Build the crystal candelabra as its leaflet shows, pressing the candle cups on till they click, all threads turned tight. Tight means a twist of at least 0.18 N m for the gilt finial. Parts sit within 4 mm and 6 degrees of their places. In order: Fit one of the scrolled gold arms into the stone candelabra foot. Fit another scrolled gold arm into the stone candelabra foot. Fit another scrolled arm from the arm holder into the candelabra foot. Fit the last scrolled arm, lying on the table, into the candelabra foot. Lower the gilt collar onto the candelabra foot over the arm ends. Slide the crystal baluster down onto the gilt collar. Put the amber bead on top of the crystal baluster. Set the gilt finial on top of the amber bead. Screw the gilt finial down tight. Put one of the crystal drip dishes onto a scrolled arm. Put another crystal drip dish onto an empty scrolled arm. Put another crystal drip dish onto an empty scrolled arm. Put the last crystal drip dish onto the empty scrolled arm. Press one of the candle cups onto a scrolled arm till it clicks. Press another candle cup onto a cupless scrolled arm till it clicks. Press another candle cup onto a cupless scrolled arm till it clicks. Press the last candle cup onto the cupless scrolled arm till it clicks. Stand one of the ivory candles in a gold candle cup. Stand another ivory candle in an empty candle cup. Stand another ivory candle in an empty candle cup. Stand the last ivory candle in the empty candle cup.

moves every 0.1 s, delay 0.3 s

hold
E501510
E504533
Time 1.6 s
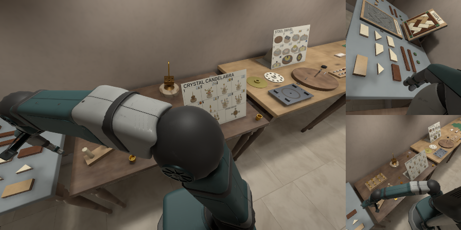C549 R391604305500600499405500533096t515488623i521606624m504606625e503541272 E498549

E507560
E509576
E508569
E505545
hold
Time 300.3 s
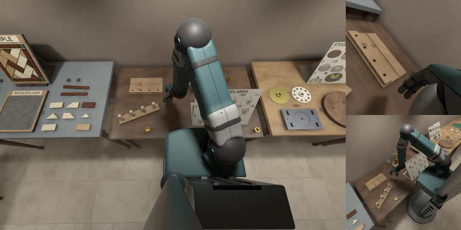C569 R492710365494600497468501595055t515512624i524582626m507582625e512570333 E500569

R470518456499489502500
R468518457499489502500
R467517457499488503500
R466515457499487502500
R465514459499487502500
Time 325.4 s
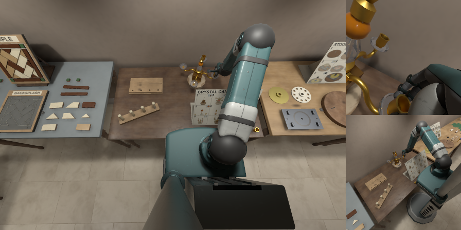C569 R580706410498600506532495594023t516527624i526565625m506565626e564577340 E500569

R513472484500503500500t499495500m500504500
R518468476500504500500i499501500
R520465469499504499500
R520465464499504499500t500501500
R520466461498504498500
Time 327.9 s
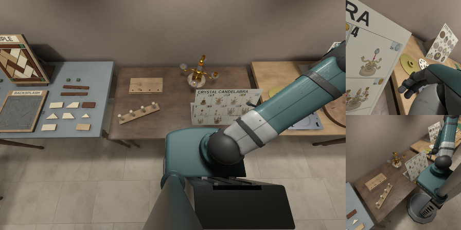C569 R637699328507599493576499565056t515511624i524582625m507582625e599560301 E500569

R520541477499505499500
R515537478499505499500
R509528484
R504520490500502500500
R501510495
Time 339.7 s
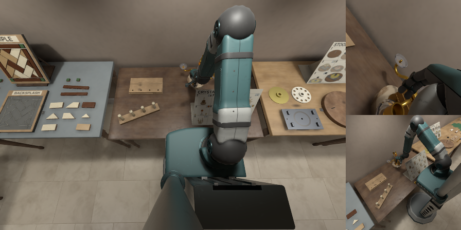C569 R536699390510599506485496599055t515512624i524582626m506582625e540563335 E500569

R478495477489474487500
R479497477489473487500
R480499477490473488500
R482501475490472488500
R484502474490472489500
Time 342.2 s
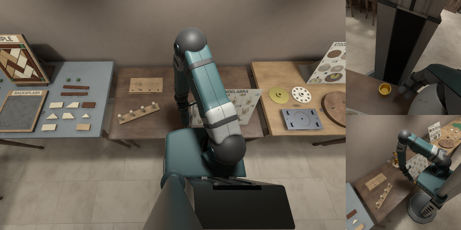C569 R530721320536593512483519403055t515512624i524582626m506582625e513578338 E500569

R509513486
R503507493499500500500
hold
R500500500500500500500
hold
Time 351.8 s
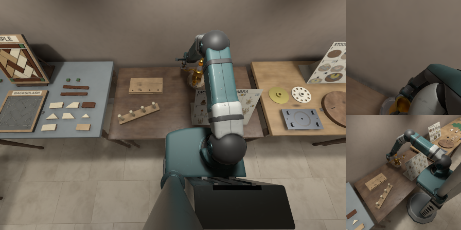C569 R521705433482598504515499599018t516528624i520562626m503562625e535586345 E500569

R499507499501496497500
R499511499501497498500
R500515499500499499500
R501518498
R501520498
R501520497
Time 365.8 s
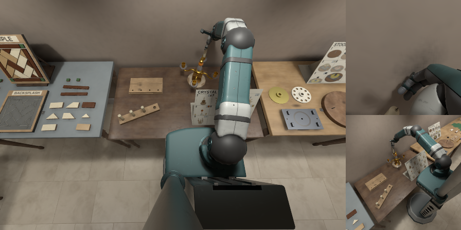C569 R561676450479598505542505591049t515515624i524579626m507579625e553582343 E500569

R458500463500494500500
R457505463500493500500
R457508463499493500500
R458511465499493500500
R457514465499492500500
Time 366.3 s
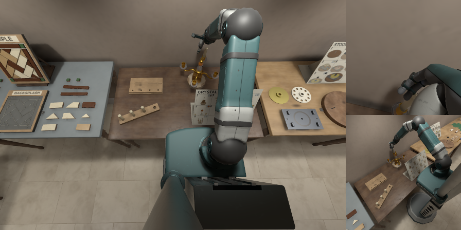C569 R543671433479598503533504594049t515515624i524579626m507579625e545563335 E500569

R457516466499490499500
R457517466500489498500
R457518466501487497500
R457519467501486497500
R457520467500486497500
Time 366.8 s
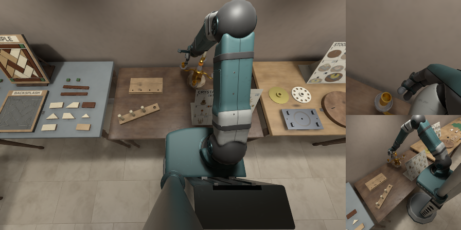C569 R521677414479598499518504598049t515515624i524579626m507579625e535557330 E500569

R458521467500486497500
R458521466501485497500
R458522466501484497500
R457522466501484497500
R457522467501484497500
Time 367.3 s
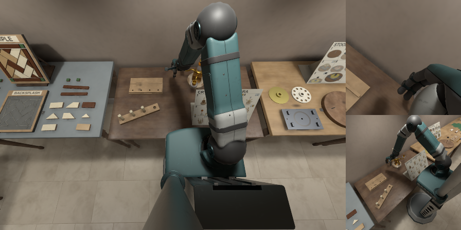C569 R499688397485599496493503600049t515515624i524579626m507579625e524558329 E500569

R458521466502484497500
R459521465502484498500
R458520465502484498500
R457519465502484498500
R457518464502483498500
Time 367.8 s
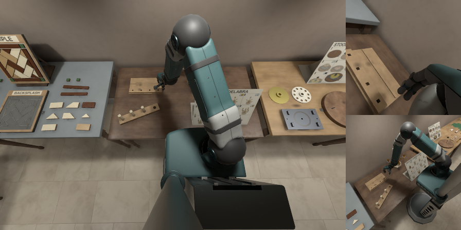C569 R480698381492600496467502594049t515515624i524579626m507579625e509564328 E500569

R458516463502483498500
R461513465502485498500
R465510468501487499500
R474508475500491500500
R483507483500495500500
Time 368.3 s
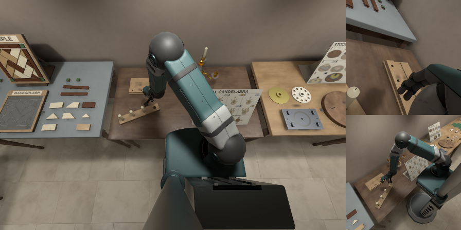C569 R456709361499600499438500578049t515515624i524579626m507579625e493572323 E500569

R491503491
hold
R499500499500500500500
R500500500
R500502500t500506500i500495500m500495500
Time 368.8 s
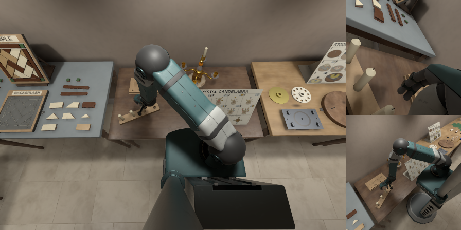C569 R444713350500600500427500568049t515515624i524579626m507579625e485576317 E500569

R501510500
R501520500i500494500m500495500
R501524500t500504500i500494500m500495500
R500523500t500504500i500494500m500495500
R500517499i500494500m500495500
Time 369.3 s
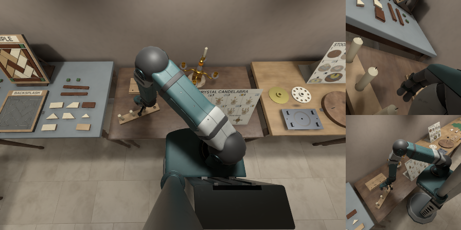C569 R444716350500600500427500568040t515519624i524575626m507574625e484577318 E500569

R500510499t500504500i500494500m500495500
Rt500504500i500494500m500495500
Rt500504500i500494500m500495500
Rt500504500i500494500m500495500
Rt500504500i500494500m500495500
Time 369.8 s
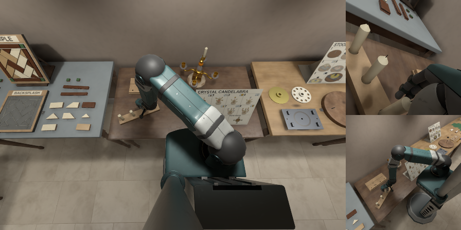C569 R444726350500600500427500568028t515524624i524566626m507567625e482587320 E500569

Rt500504500i500494500m500495500
Rt500504500i500493500m500495500
Rt500503499i499498499m500499499
Rt500508498i499497498m500497498
R501498500t501514496i498495497m499496497
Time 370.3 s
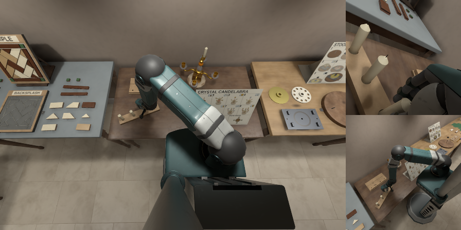C569 R444725350500600500427500568017t515528625i524559626m507561626e482587320 E500569

R500494500m499495497
R500487500t501514497i498493498m499494498
R501482501
R506481503500501500500
R513482507500503500500t501512496i499492497m500493497
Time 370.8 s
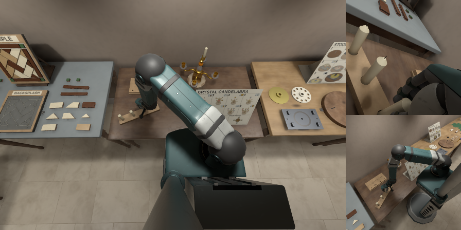C569 R444724350500600500427500568014t515530624i524558625m506560625e482586320 E500569

R525484512500506500500
R534484517500508500500
R541482520500510500500
R545479521500511500500
R546477521500511500500
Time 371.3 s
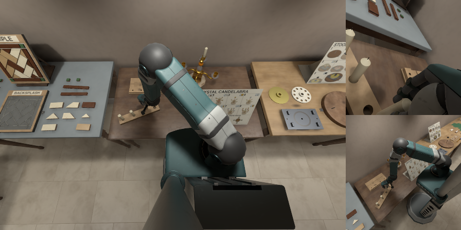C569 R452714354500600500431500573014t515530624i524557625m506560625e487577320 E500569

R547476521500511499500
R547476521500512499500
R547475521500512500500
R547475521500512500500
R548476521500512499500
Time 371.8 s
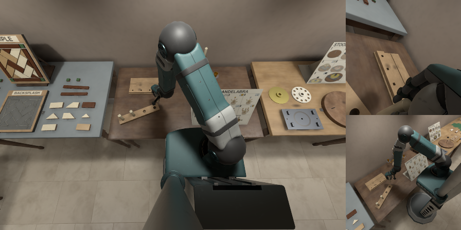C569 R473704363500600500446500584014t515530624i524557625m506560625e502565325 E500569

R548477520500512499500
R549477520500512499500
R549478521500512499500
R550481521500512500500
R551483521500512500500
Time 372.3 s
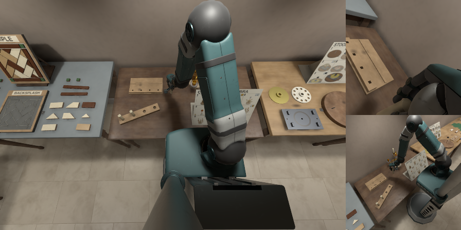C569 R499690374500600500468500595013t515530624i524557625m506560625e519554324 E500569

R551485521500512500500
R552488522500512500500
R552492522500512500500
R553495522500512499500
R553498522500511499500
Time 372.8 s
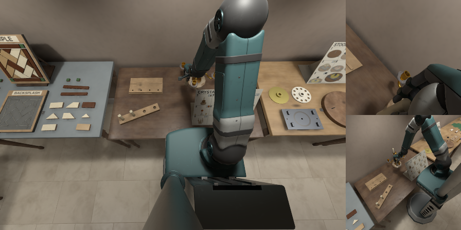C569 R525680385500600500490500600013t515530624i524557625m506560625e534548321 E500569

R553501522500511499500
R553503523500510500500
R552504523501510500500
R551505523501509499500t502514496m500494498
R547505522500508499500
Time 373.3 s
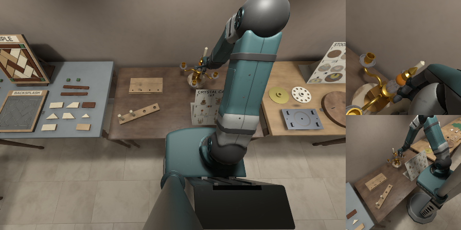C569 R552679397500600499511501599013t515530624i524557625m506560625e547549323 E500569

R542504520500507500500
R532504515501505500500
R521504510501503499500
R510503504
R504501501
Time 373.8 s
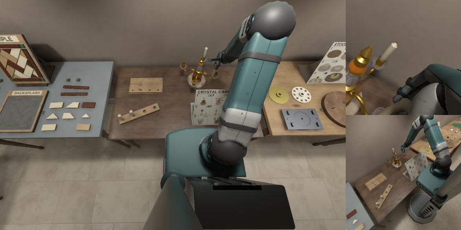C569 R576682408499600499526501597013t515530624i524557625m506560625e558557328 E500569

hold
hold
R500501500500501501500
R501502500
R501503500500501501500
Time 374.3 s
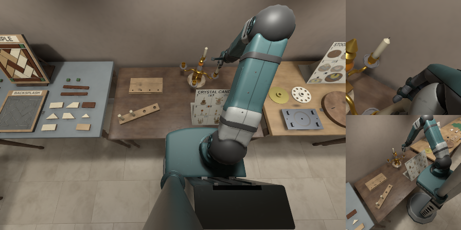C569 R580683410500600500528500596013t515530624i524557625m506560625e561560330 E500569

R501503500499502501500
R501504500
R501506500500501501500
R500508500
R500510500
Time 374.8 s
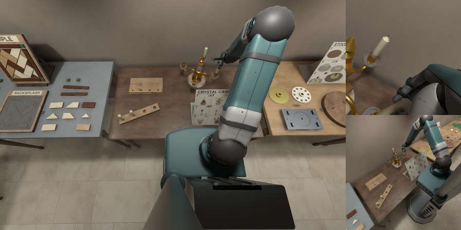C569 R580684410498600499530501595013t515530624i524557625m506560625e561561330 E500569

R500511500
R500510501
R500505501
hold
hold
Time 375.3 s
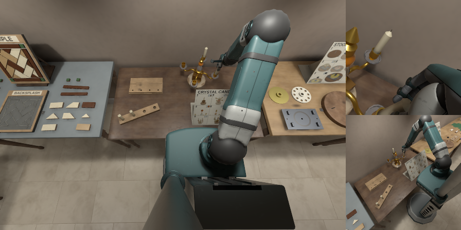C569 R580688410498600499531501595013t515530624i524557625m506560625e562564332 E500569

Rt501507499i499497499m500497499
Rt499500500i500499500m500499500
Rt500498500i500502500m500502500
Rt500496500i500504500m500504500
Rt500490500i501515500m500512500
Rt501483499i500522499m500519499
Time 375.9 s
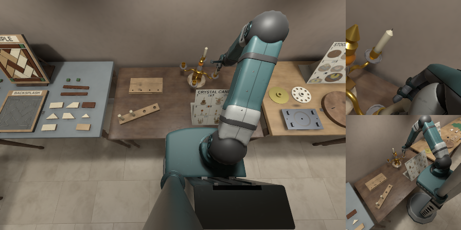C569 R580690410498600500531501595015t515529624i524558626m506560626e562565333 E500569

Rt500489500i499517500m500515500
Rt500495500m500508500
Ri499502500
hold
hold
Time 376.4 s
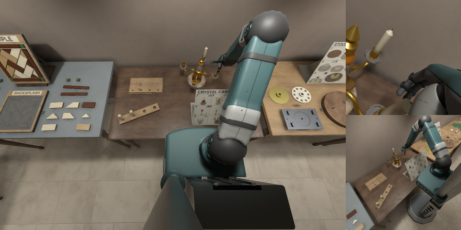C569 R580690410498600500531501595043t515517624i525574625m506575625e562565333 E500569

hold
R500495500
R500486500
R499478500
R498472500500499500500
R490474498500498500500
R479480495500496500500
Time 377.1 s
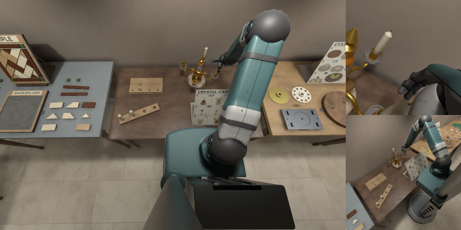C569 R580688410498600500531501595049t515515624i524579625m506579625e562563332 E500569

R467486490500494500500
R456491485500492500500
R451495481500491500500
R449500478499490500500
R448504477499490500500
